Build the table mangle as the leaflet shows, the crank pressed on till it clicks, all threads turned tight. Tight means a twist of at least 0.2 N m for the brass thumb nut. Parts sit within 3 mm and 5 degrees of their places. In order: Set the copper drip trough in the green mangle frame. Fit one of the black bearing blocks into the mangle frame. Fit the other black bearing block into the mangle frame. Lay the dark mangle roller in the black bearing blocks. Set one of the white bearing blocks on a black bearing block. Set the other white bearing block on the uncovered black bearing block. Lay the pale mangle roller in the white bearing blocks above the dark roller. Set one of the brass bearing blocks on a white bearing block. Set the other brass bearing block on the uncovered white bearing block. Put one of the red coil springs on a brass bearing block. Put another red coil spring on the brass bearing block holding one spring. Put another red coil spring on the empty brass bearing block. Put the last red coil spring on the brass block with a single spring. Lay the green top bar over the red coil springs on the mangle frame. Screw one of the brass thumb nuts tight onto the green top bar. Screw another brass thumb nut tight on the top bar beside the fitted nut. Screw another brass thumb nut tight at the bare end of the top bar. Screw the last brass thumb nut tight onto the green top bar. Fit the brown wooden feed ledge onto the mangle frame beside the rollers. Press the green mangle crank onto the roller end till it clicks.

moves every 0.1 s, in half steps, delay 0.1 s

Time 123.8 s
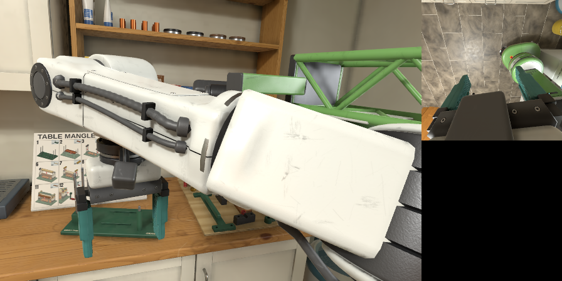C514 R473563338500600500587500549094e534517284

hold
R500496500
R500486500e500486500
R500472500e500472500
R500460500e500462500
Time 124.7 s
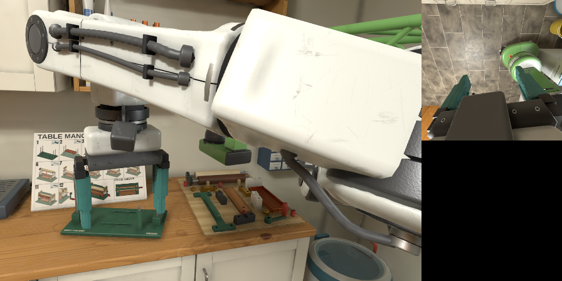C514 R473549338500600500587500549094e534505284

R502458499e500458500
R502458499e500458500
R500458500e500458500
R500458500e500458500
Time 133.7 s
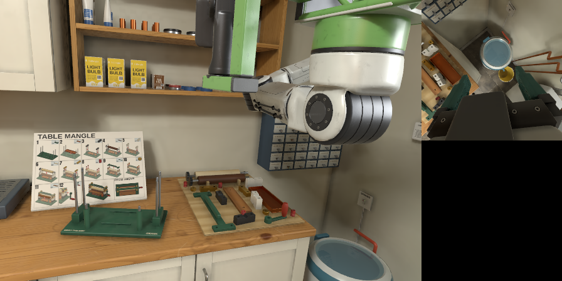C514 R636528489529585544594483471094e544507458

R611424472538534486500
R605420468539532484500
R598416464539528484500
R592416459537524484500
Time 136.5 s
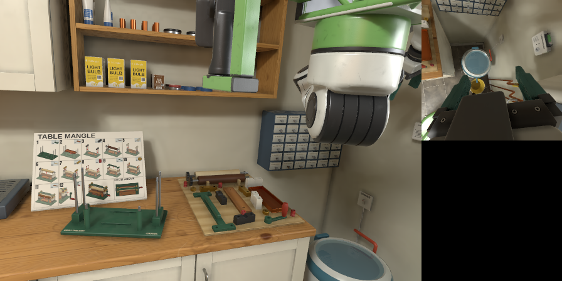C514 R658503473517582555586460533094e578497458

R476530484469486501500e486496502
R482532476470490503500e490502503
R489532470470494503500e496506501
R492530467472496504500
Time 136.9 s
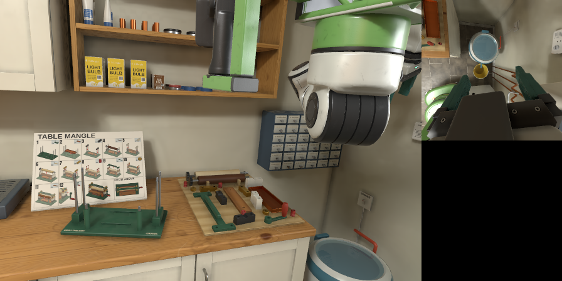C514 R654509470512591539583469547094e576496458

R496530466475498506500
R499528463475502508500
R501524462477504507500
R502520464481504506500
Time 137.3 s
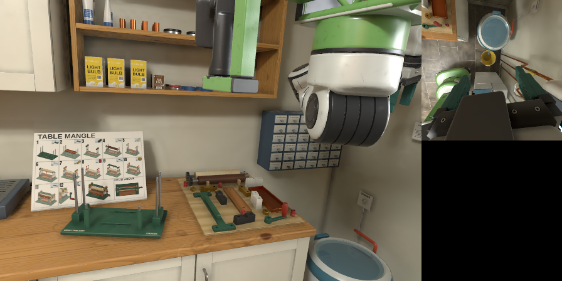C514 R653516462507598518583484553094e577498458

R502518466483504507500
R503514468485506507500
R501510470487506506500
R501510475489504505500
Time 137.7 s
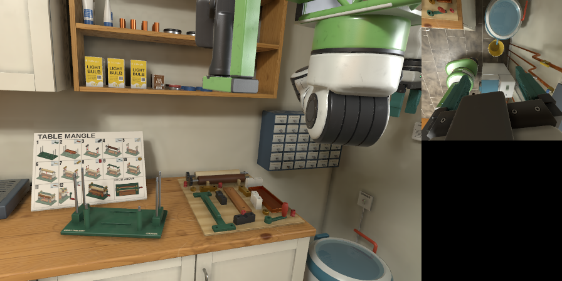C514 R653520454503600506586494551094e578499458

R502508480493504504500
R502506485494504502500
R500504487494502502500
hold
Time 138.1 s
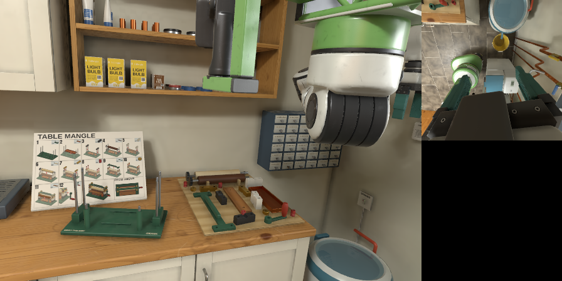C514 R653521450501600501587499549094e580500458

R501500498
hold
hold
Re496488499
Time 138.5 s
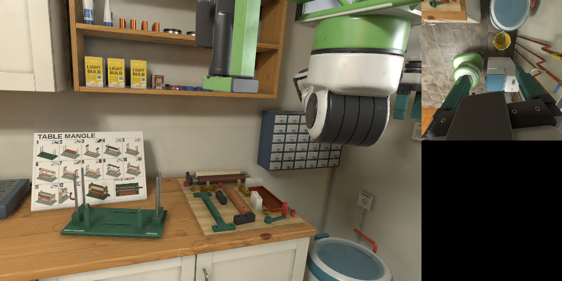C514 R653522450500600500587500549094e580500458

R501498498500502500500
R505496496501502498500
R511494495503502495500
R516490491502504493500e508510500
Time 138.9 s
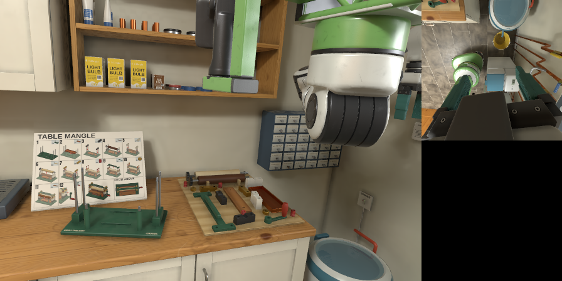C514 R655521449502600501588498548094e580498458

R523488487503506489500e516516499
R531486484504508486500e520518498
R534480481504508484500e524518497
R538476480504508480500e526520496
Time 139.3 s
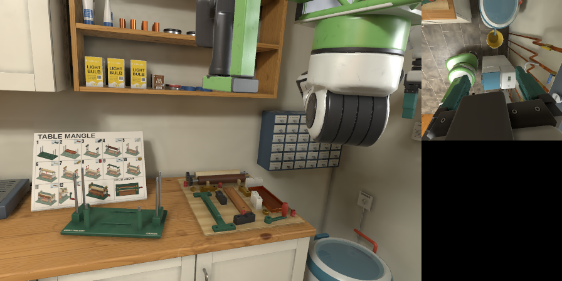C514 R660518446511599503589489543094e584501457

R541472477506510477500e522520495
R544468474504510474500e525524494
R548462473504508472500e533528492
R549456475505508467500e539528490
